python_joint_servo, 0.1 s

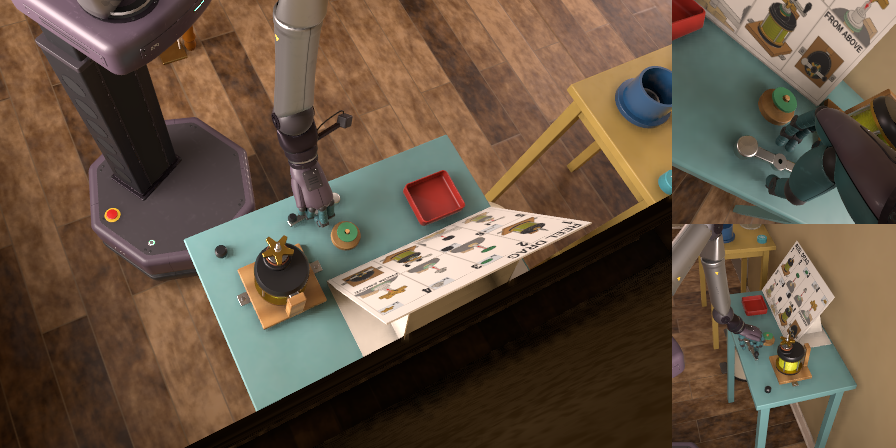R joints -13 67 -7 109 38 -30 4, 511 -4 819, 0 0 -100, 86 -51 0, 38, tips 15 20 125, 23 73 126, 6 73 125, -10 41 66, -21 39 59. Torso joints 820. Base. Camera 686 -430 1891, -10 36 -93, 83 55 12
arm.servo_j([-0.227, 1.165, -0.118, 1.910, 0.655, -0.525, 0.074])
arm.gripper.move(0.038)
arm.move_thumb(0.015, 0.020, 0.125)
arm.move_index(0.023, 0.073, 0.126)
arm.move_middle(0.006, 0.073, 0.125)
arm.move_ring(-0.010, 0.041, 0.066)
arm.move_little(-0.021, 0.039, 0.059)
torso.move(0.820)
base.move(0.000, 0.000, 0.000)

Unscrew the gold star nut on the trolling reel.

arm.servo_j([-0.222, 1.164, -0.116, 1.913, 0.649, -0.528, 0.076])
arm.move_thumb(0.015, 0.020, 0.124)
arm.move_middle(0.006, 0.074, 0.125)
